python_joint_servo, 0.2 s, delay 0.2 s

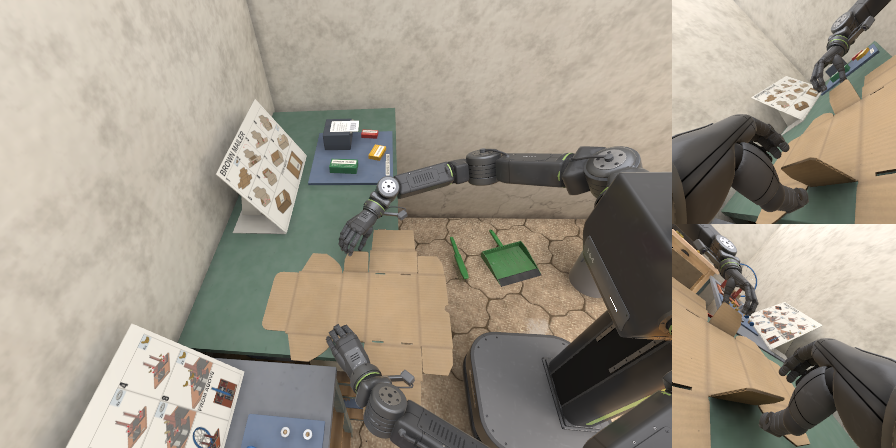R joints 56 41 -58 68 125 -39 -68, 660 -162 63, 31 46 -83, 46 69 56, 46, tips 13 10 105, 17 68 105, 3 69 105, -11 70 103, -23 71 92. L joints 56 37 -58 71 117 -35 -61, 661 115 65, 32 -46 -83, -46 69 -56, 46, tips 13 -10 105, 18 -68 105, 3 -69 105, -11 -69 102, -23 -70 92. Torso joints 663. Base. Camera 577 416 844, 14 -65 -75, -99 -11 -10
right.servo_j([0.983, 0.712, -1.006, 1.181, 2.187, -0.680, -1.195])
right.gripper.move(0.046)
right.move_thumb(0.013, 0.010, 0.105)
right.move_index(0.017, 0.068, 0.105)
right.move_middle(0.003, 0.069, 0.105)
right.move_ring(-0.011, 0.070, 0.103)
right.move_little(-0.023, 0.071, 0.092)
left.servo_j([0.979, 0.643, -1.006, 1.234, 2.041, -0.609, -1.062])
left.gripper.move(0.046)
left.move_thumb(0.013, -0.010, 0.105)
left.move_index(0.018, -0.068, 0.105)
left.move_middle(0.003, -0.069, 0.105)
left.move_ring(-0.011, -0.069, 0.102)
left.move_little(-0.023, -0.070, 0.092)
torso.move(0.663)
base.move(0.000, 0.000, 0.000)

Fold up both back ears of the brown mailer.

right.servo_j([0.973, 0.706, -1.005, 1.209, 2.184, -0.651, -1.186])
right.gripper.move(0.044)
right.move_thumb(0.013, 0.012, 0.105)
right.move_index(0.017, 0.066, 0.105)
right.move_middle(0.003, 0.067, 0.105)
right.move_ring(-0.011, 0.068, 0.103)
right.move_little(-0.023, 0.069, 0.092)
left.servo_j([0.979, 0.624, -1.003, 1.229, 2.045, -0.613, -1.067])
left.gripper.move(0.044)
left.move_thumb(0.013, -0.012, 0.105)
left.move_index(0.018, -0.066, 0.105)
left.move_middle(0.003, -0.066, 0.105)
left.move_ring(-0.011, -0.067, 0.102)
left.move_little(-0.023, -0.068, 0.092)
